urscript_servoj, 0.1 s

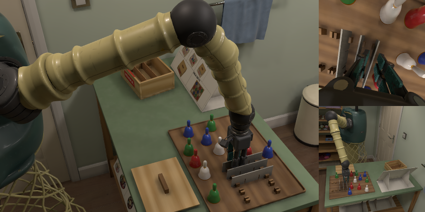R joints 124 38 -3 97 -42 -27 28, 670 -550 56, 0 0 -100, 40 92 0, 24. Torso joints 737. Base. Camera -190 -1130 1125, 51 59 -62, 74 -67 -4
servoj([2.1701, 0.6694, -0.0515, 1.6959, -0.7403, -0.4674, 0.4935])
rq_move(200)
set_torso([0.737])
set_base([0.000, 0.000, 0.0000])

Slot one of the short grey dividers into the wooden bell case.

servoj([2.1703, 0.6682, -0.0524, 1.6962, -0.7364, -0.4672, 0.4995])
rq_move(255)
set_base([0.000, 0.000, 0.0002])
